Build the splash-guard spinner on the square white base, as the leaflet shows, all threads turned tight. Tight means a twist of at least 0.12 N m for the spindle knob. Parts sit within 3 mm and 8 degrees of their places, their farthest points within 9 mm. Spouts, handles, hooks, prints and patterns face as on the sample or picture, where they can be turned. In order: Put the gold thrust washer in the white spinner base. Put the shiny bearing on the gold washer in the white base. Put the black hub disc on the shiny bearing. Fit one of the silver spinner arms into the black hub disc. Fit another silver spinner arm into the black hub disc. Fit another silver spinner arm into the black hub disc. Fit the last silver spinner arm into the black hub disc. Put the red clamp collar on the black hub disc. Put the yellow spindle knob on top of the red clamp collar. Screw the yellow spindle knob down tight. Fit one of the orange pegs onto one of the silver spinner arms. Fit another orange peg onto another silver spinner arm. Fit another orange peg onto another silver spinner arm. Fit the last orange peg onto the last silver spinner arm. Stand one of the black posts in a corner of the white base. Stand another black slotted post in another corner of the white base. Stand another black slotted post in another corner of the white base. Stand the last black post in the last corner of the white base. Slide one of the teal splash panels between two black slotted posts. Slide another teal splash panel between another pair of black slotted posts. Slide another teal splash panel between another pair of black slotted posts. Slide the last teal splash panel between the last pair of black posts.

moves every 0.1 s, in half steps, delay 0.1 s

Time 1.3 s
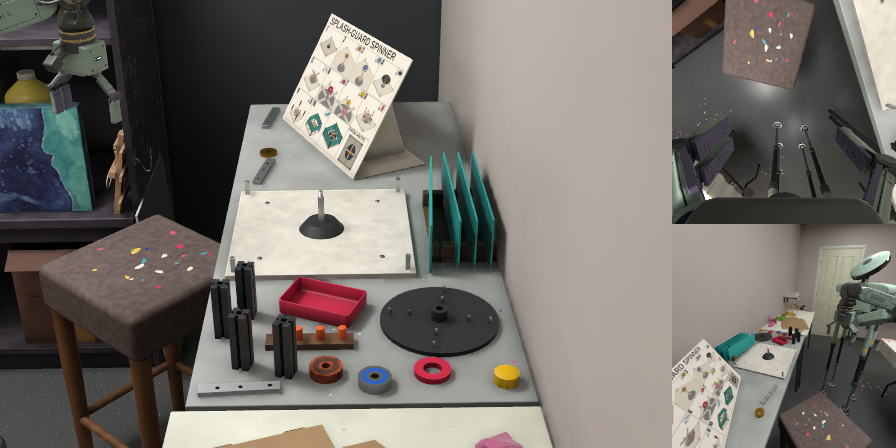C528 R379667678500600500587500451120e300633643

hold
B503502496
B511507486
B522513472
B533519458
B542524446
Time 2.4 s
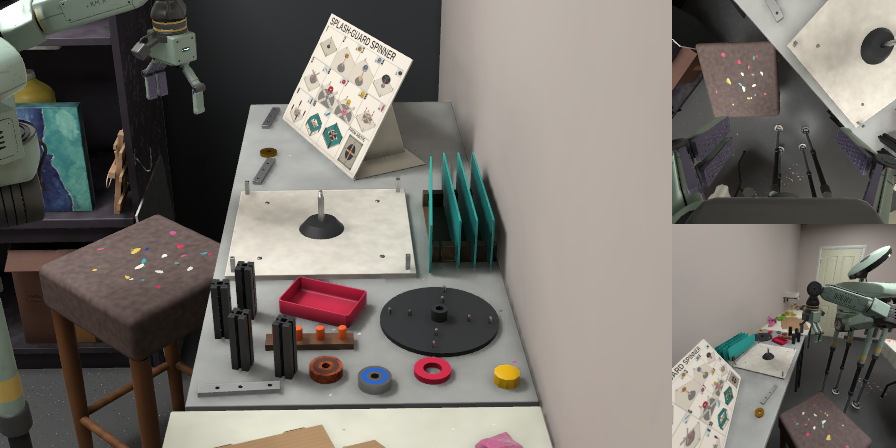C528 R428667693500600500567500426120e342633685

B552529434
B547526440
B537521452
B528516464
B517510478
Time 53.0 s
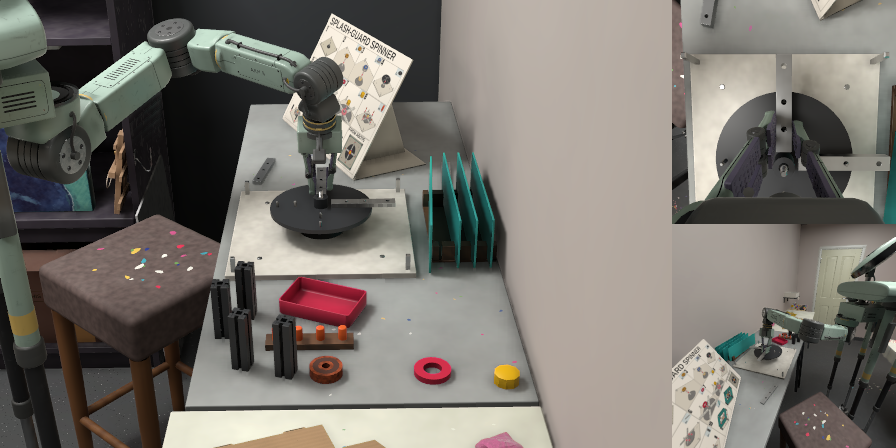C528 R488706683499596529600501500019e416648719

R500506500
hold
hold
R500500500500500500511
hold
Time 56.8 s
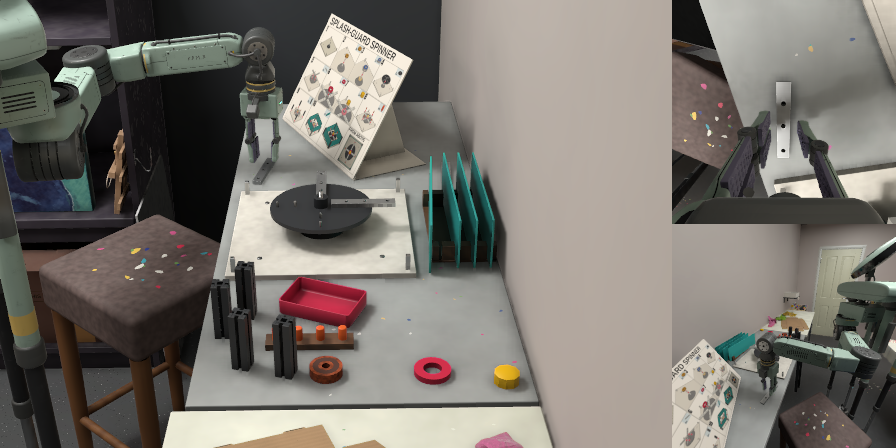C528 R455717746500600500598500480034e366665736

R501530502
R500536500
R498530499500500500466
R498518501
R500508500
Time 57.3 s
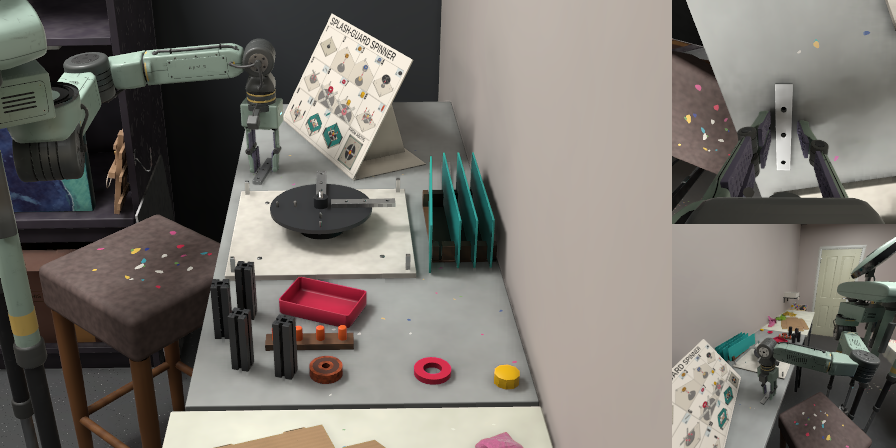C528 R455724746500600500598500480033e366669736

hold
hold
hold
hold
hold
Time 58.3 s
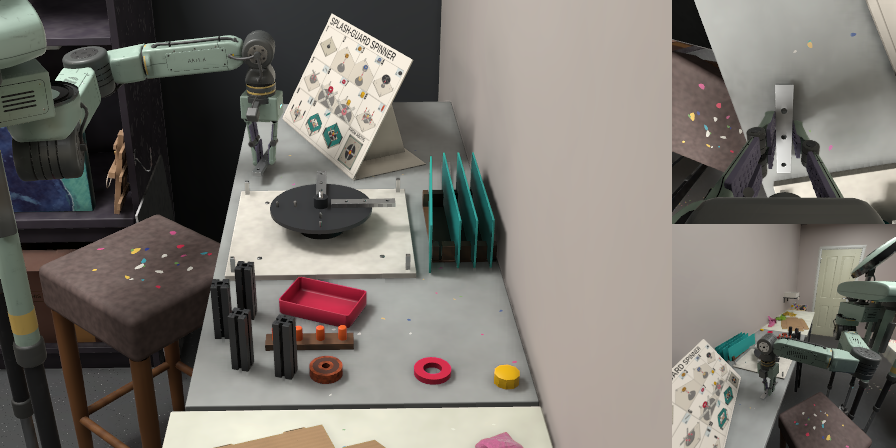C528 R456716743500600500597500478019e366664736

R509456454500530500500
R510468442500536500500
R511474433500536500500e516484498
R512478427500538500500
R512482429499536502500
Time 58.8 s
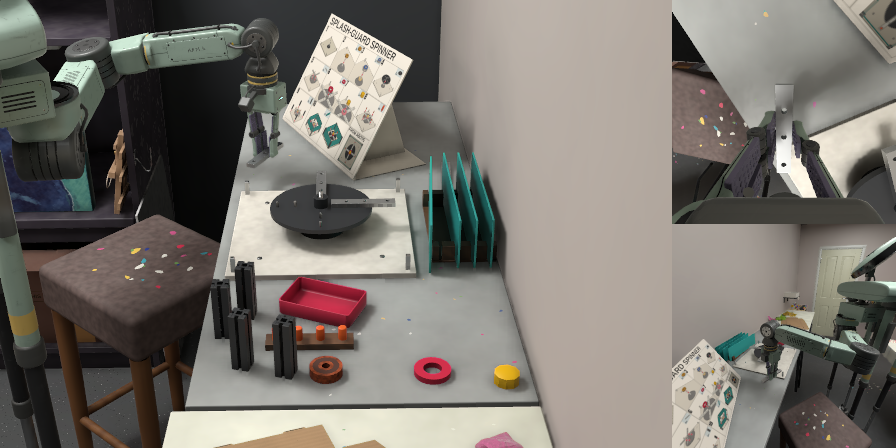C528 R458708730500600501588500452019e369661736

R512484429498536501500
R512484429498538501500
R512484427500538500500e530490496
R514484428500538500500e534488495
R514484428500538500500e534490495
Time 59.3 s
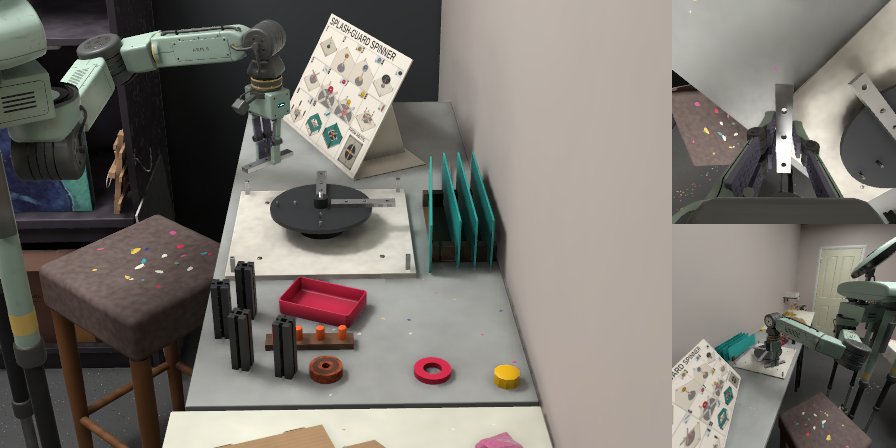C528 R462703709500600501565500424019e377658735

R512484429498538501500e531474492
R512484429498536501500e530458488
R512482427498536501500e536464487
R512482429500536500500e542482487
R514484428500538500500e546494488
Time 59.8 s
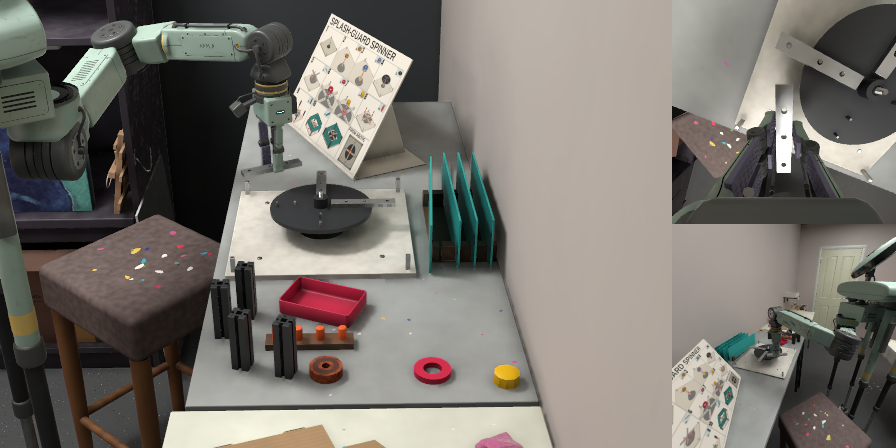C528 R466699691500600500536500407019e387651732

R514484428500538500500e548492485
R513486430498538501500
R511494439498536501500
R509506448500532500500
R505526466500520500500
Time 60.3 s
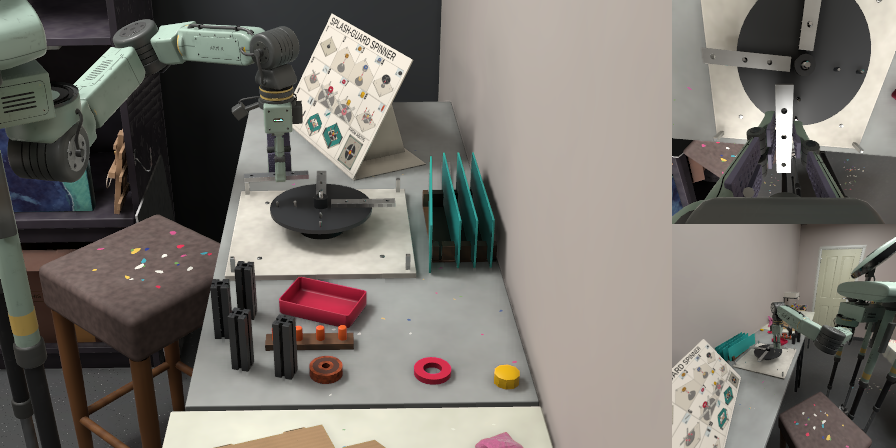C528 R469696675500600500506500400019e397651729

R504542476
R501540489
R501528496e499506502
R500512500e498500501
hold
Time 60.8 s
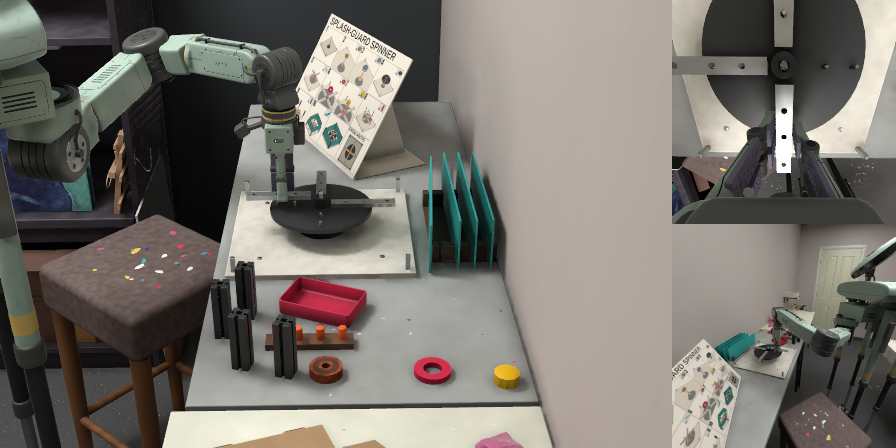C528 R470705671500600500501500400019e401654728

hold
R500500500
hold
R500506500
R501510502
R501514502
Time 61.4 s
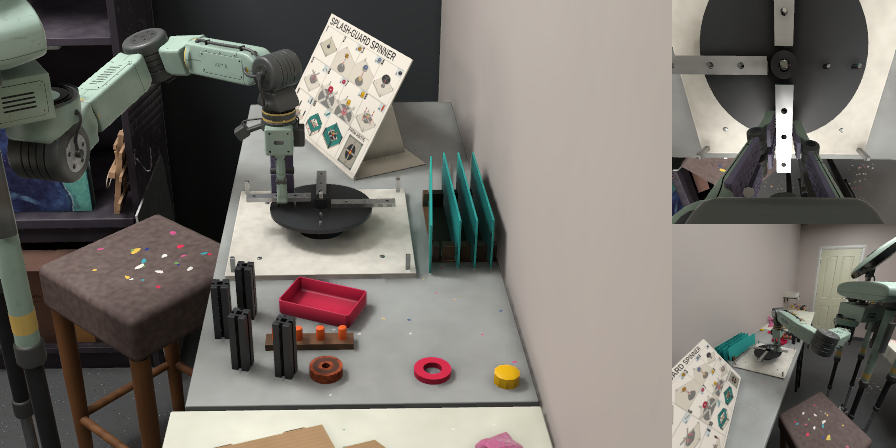C528 R470706671500600500501500400019e401655728

R500514500
R500514500
R500512500
R498508501
hold
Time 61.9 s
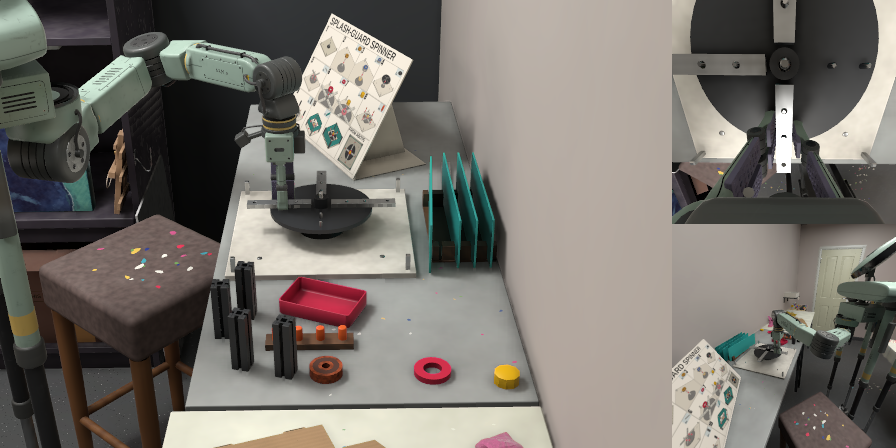C528 R470709671500600500501500400019e401657729

R500500500
hold
R500500500500500500511
hold
hold
hold
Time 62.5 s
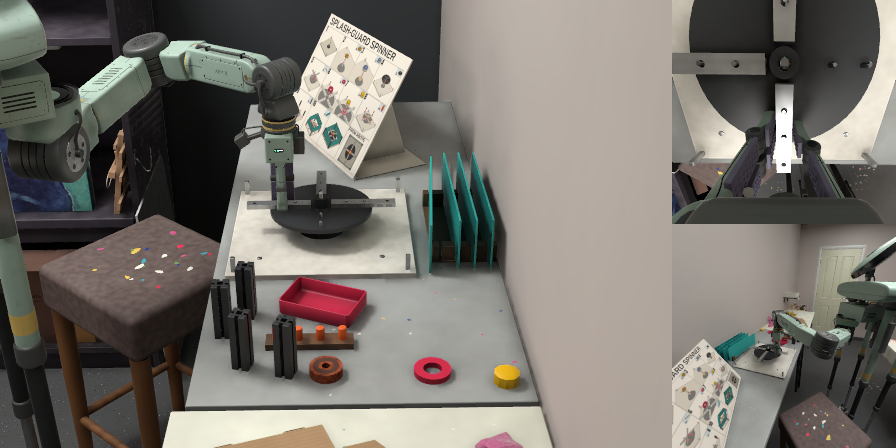C528 R470709671500600500501500400025e401657729

R500498500
R500488500
R500476500
R500462500
R500450500500500500504e500470494
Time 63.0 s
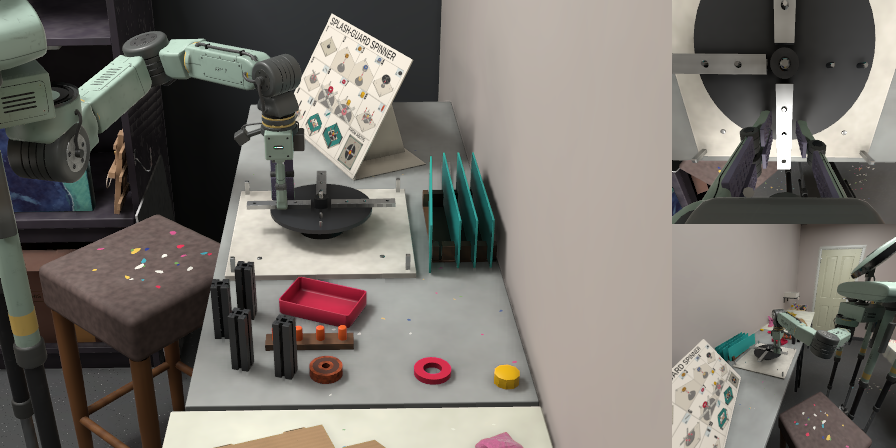C528 R469707671500600500501500400030e401656729

R500456500
R500468500
R502484499
hold
R500500500
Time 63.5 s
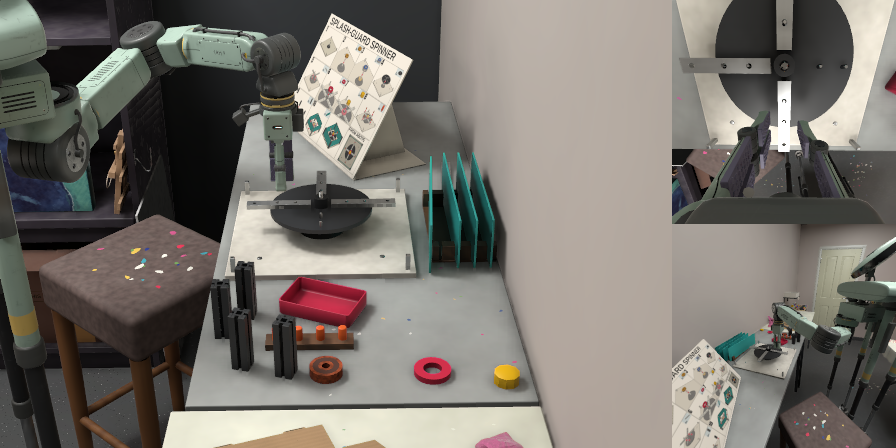C528 R470697671500600500501500400035e401651728

hold
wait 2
B500497500
B501489500
B501480500
B502473500
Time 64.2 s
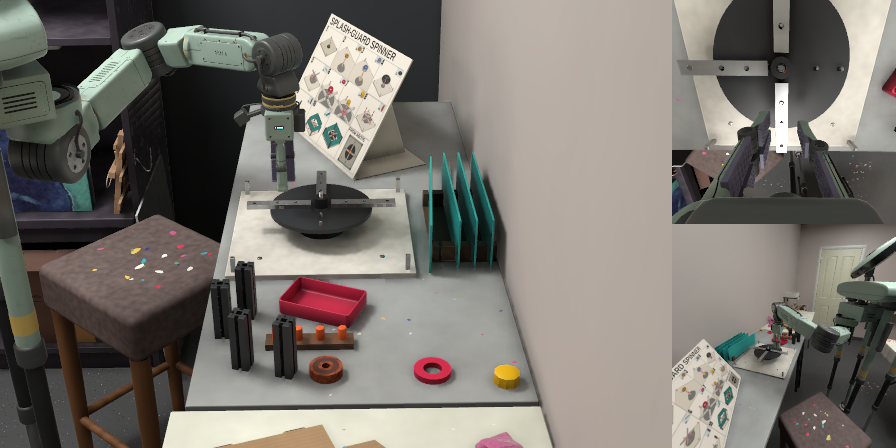C528 R472697668500600500501500400035e403651724

B502472500
B502477501
B501488501
B501493500
B503489500
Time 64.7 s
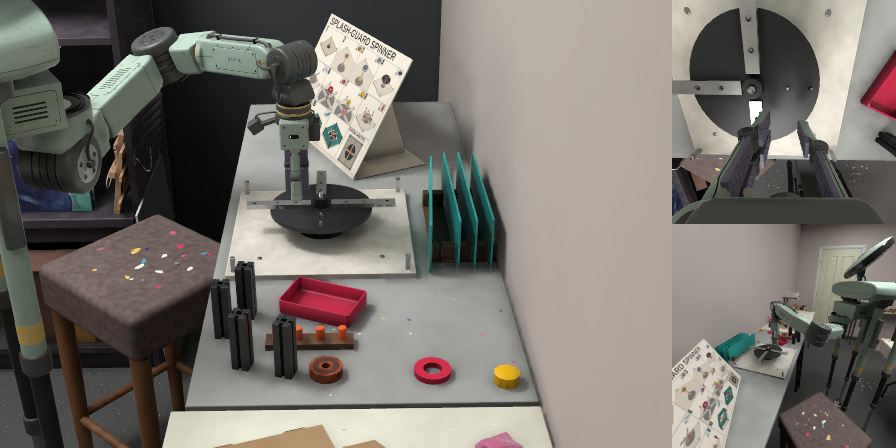C528 R477698660500600500501500400035e408651717

B506479500
B508472500
B508470500
B507474500
B505482500
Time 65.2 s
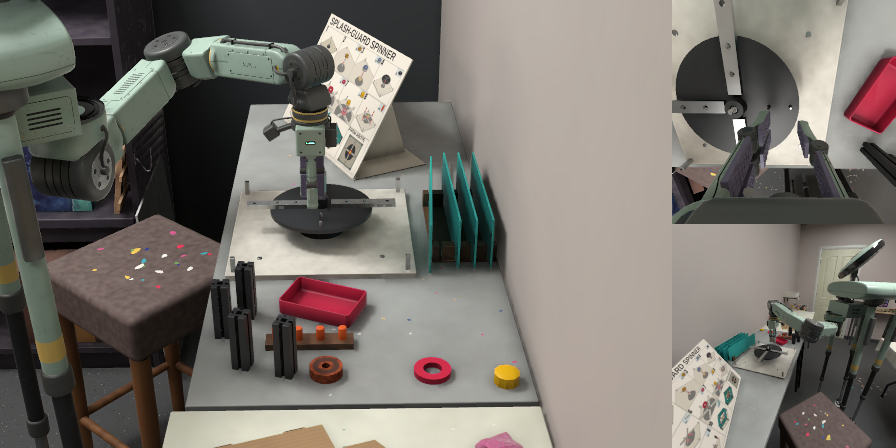C528 R487698650500600500501500400035e418651707

B504491500
B508492500
B518485500
B529475500
B534470499
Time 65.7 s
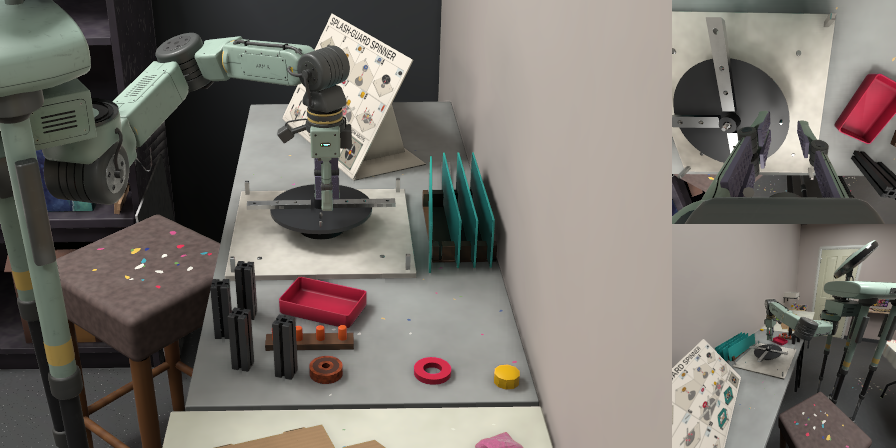C528 R494697648500600500501500400035e424651705

B533471499
B525478500
B513488500
hold
hold
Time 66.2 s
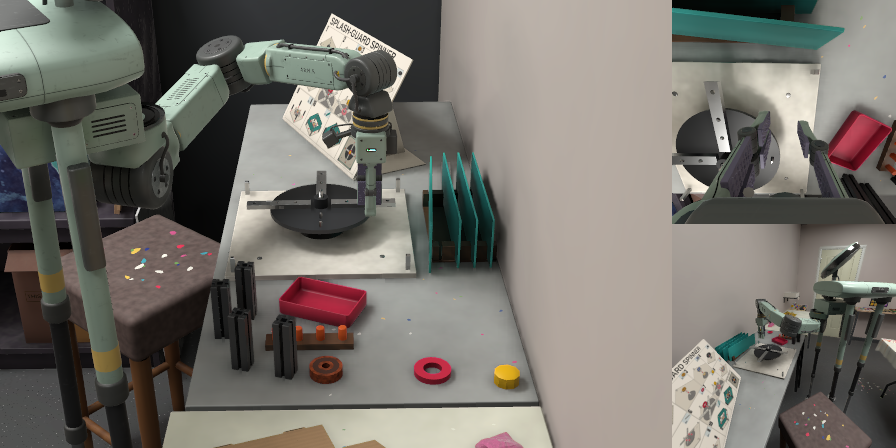C528 R512698644499600500501500400035e442651701

hold
hold
hold
hold
R508498514500510500500
R519498532502520499500
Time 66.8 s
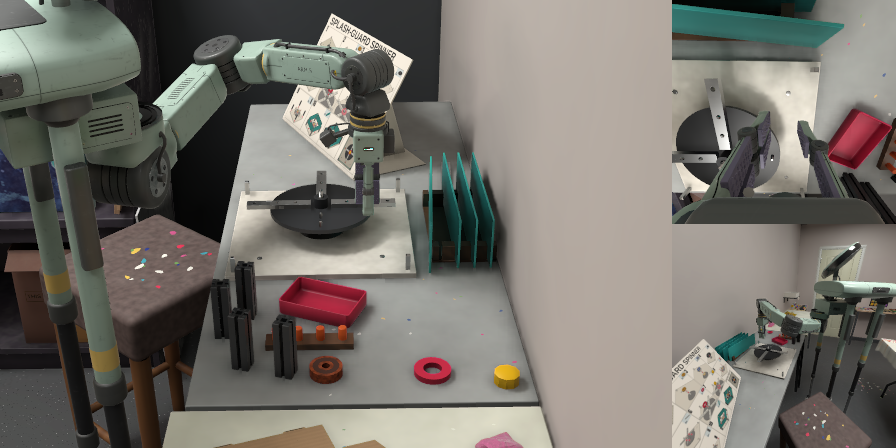C528 R510697644500600500501500400035e442651701

R530496550502530499500
R534496559504536499500e494488500
R538494565504540499500e491470496
R538492567504540499500e495480497
R538492567504540499500e502502499
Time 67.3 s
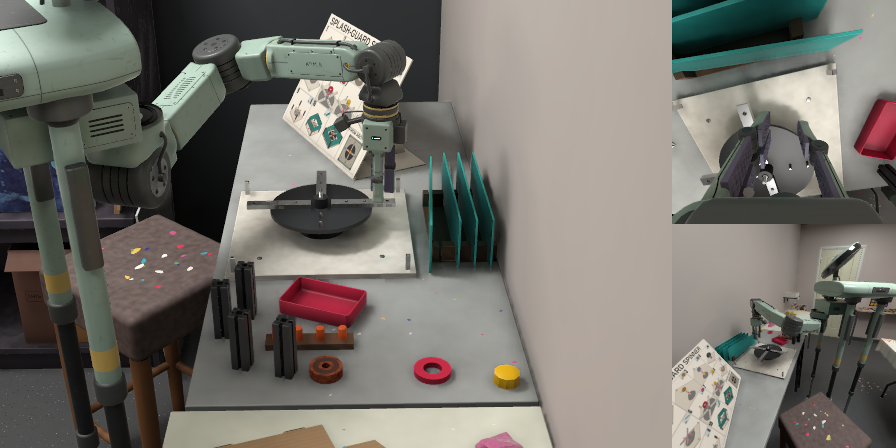C528 R518696657500600502474502403035e441650701

R538496567503540497500e504508501
R537496563503540497500
R538494565505540497500
R538494565505540497500
R539494564503540497500
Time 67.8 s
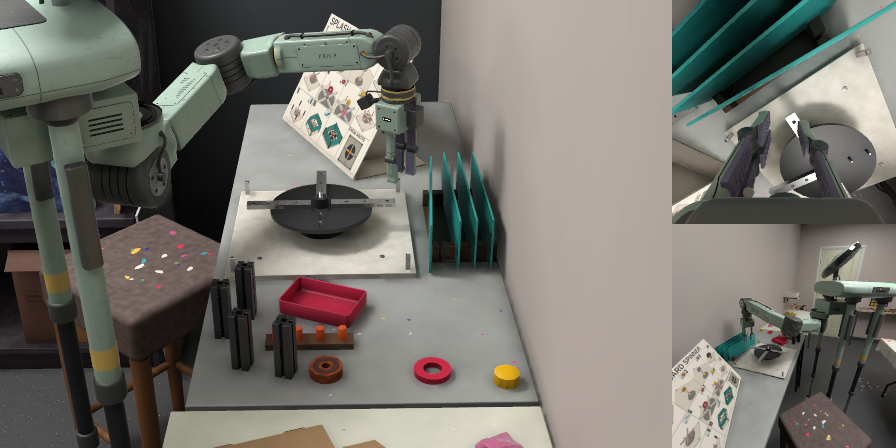C528 R528695675503600504439505421035e443652701

R540494566503542497500e513502495
R538494565503542497500e513502495
R538494567503540495500e515502494
R539494564503540495500e516500492
R540494566503540495500
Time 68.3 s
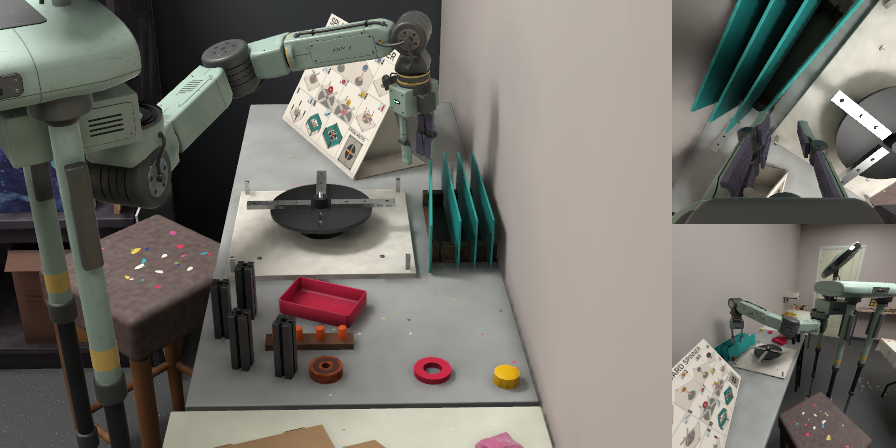C528 R537693691506600504417508445035e446653700

R539492562503540495500
R537494563501540496500
R537496563501540496500
R534498557503540495500
R531502546503540495500
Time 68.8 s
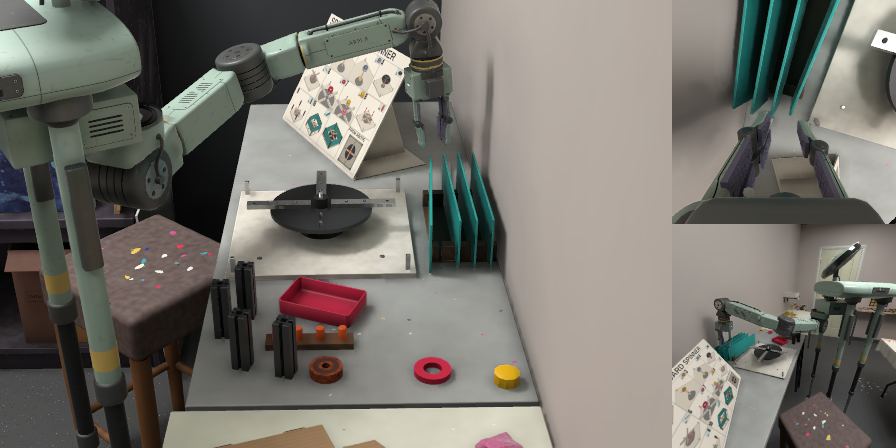C528 R547692708511599502403511478035e453654696

R527512540501540496500
R524524537501536496500
R522544536501522498500
R519566532
R514586523
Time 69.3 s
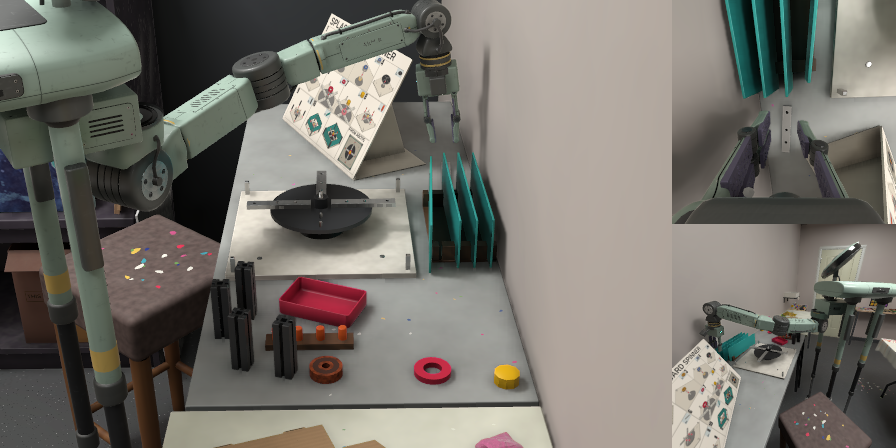C528 R553697719514599498401514508035e462657691

R510596514
R504578507
R501552502
R500524500
R500508500
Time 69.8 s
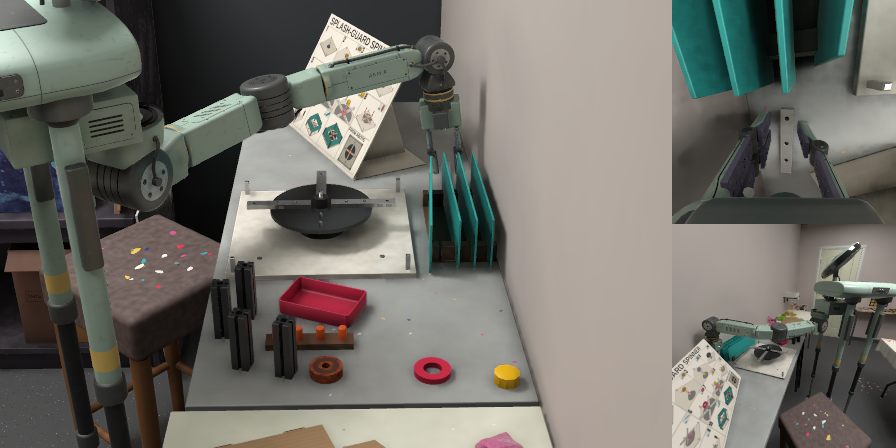C528 R555717722514599499401514509035e463667691

hold
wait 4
R498500501
hold
hold
hold
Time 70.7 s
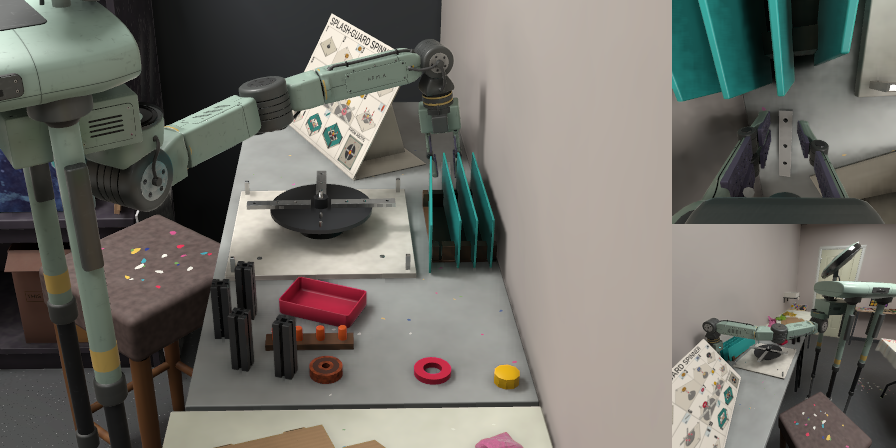C528 R555718723514599499401514509035e462668692

R502514499500502500500
R502528499e498508501
R501532498
R499526498500500500465
R500516500
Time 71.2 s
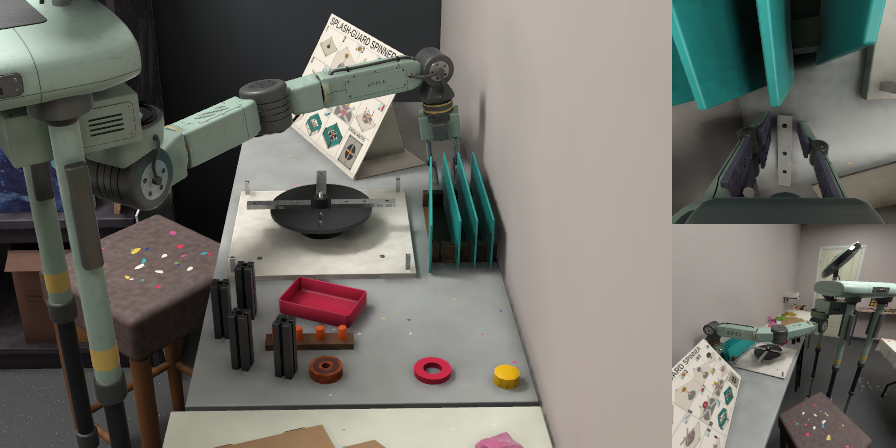C528 R555723722514599499401514509035e462669692

R501508502
hold
hold
hold
hold
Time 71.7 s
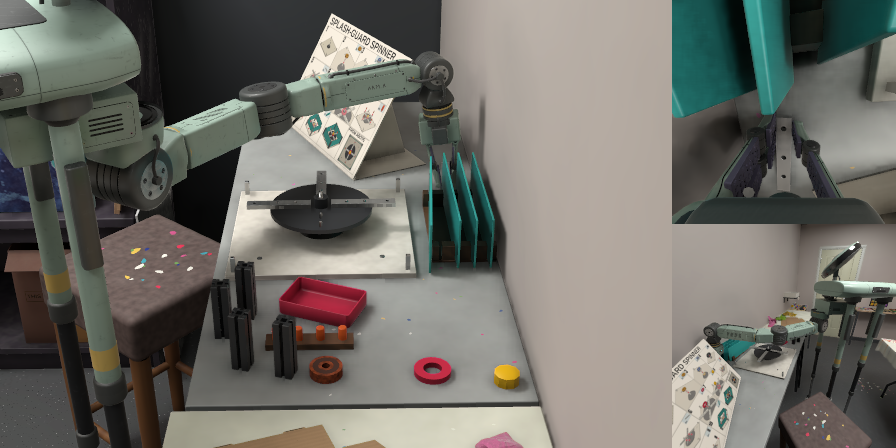C528 R555724723514599499401514509020e462671692

R500484500
R500462500
R500432500
R499410498
R497396497
